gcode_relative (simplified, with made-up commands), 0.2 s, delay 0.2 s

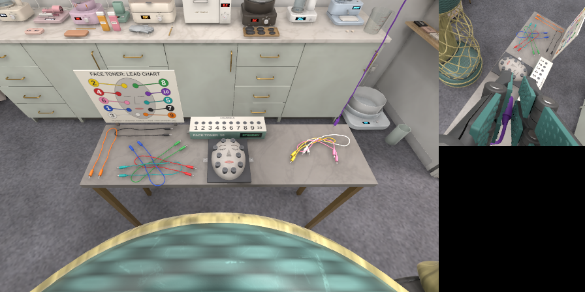R 704 -419 690, -19 62 -76, 96 29 0, 11. Base. Camera 120 2 807, 60 0 -80, 0 -100 0

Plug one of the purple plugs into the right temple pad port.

G91 G1 X-1.1 Y0.7 Z-27.6 A0.0 B0.0 C0.0 S5.6
M100 (base) -0.4 0.0 0.0
